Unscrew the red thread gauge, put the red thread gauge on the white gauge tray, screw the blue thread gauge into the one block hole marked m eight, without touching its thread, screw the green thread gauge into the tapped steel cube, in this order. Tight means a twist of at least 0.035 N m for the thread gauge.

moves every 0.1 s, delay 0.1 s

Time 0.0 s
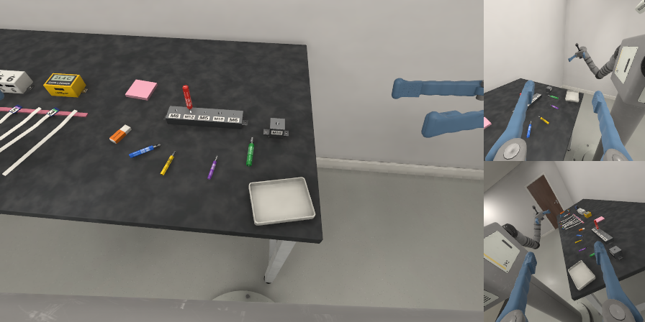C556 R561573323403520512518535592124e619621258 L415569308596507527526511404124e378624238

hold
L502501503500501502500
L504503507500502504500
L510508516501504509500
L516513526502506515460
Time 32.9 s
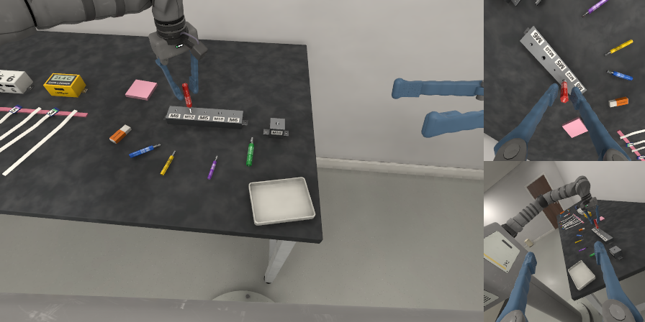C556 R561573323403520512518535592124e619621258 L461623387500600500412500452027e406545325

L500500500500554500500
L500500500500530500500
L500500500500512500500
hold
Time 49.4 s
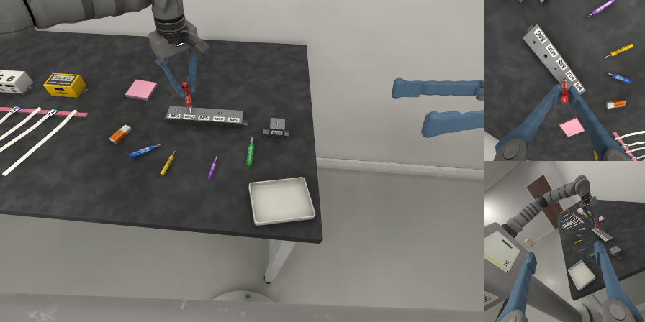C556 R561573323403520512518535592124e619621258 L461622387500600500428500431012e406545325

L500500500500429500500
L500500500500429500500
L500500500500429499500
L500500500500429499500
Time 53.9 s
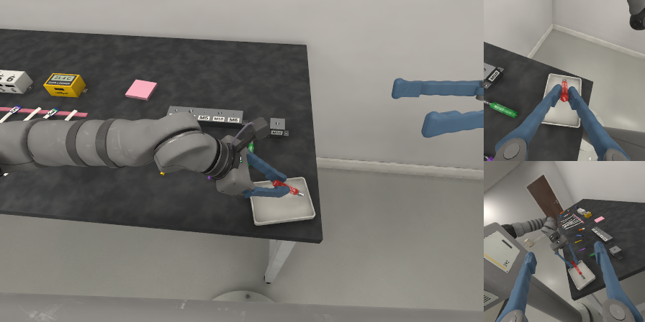C556 R561573323403520512518535592124e619621258 L521627318571569509513500401012e391588311

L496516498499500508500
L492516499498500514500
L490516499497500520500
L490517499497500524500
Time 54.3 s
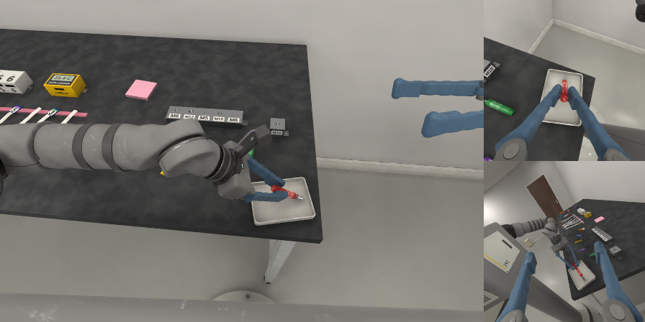C556 R561573323403520512518535592124e619621258 L520632317567574509513500401012e393588312

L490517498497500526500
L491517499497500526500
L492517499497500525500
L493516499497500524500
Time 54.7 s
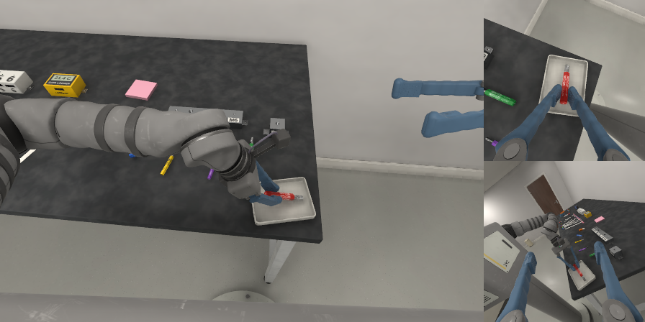C556 R561573323403520512518535592124e619621258 L517637316546588506513500401012e403580321

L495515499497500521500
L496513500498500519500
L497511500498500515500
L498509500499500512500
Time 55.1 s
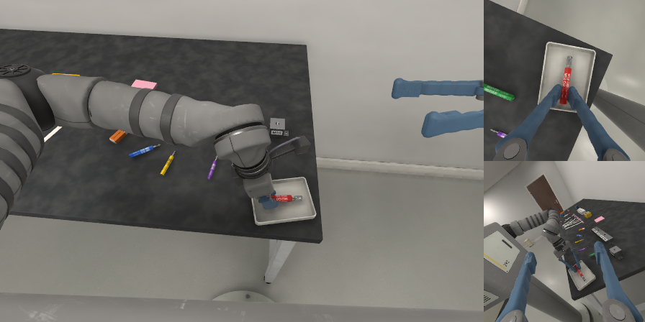C556 R561573323403520512518535592124e619621258 L515642316525597503513500401012e417573327

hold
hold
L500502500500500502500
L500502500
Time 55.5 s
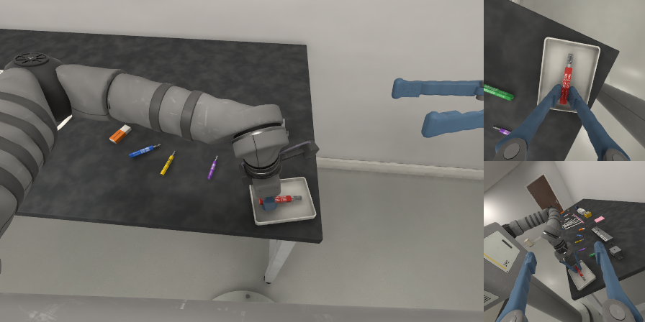C556 R561573323403520512518535592124e619621258 L515644316515599502513500401012e423570329

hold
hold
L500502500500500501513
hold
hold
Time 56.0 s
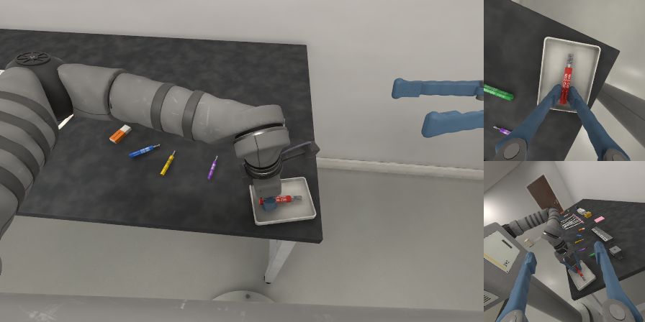C556 R561573323403520512518535592124e619621258 L515644316514599502513500401012e423570329

hold
hold
hold
L501498500
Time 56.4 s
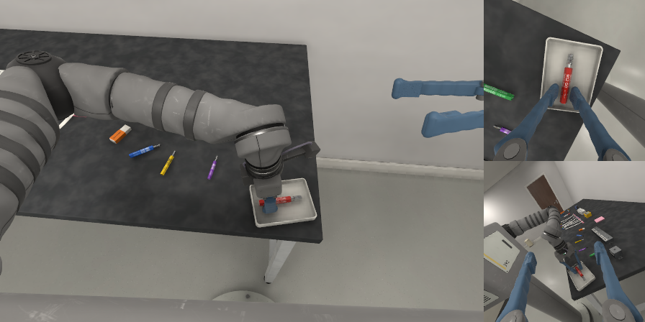C556 R561573323403520512518535592124e619621258 L514644316513599502513500401025e424570329

L501493500
L501483500
L500473500
L500469500
